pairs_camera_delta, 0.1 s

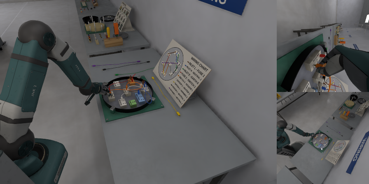R -181 8 1054, 64 39 66, -38 -58 72, 2, tips 16 34 125, 17 57 126, 6 45 63. Base. Camera 766, 0 -76 -65

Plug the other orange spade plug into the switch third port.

position x=+4 y=-2 z=+0 rotation rx=+0.0 ry=+0.3 rz=+0.4 grip=-2 thumb thumb_x=+1 thumb_y=+10 thumb_z=-3 index index_x=+1 index_y=-9 index_z=-3 middle middle_x=+0 middle_y=+0 middle_z=+1 | base forward=+0 left=+0 turn_left=+0.0
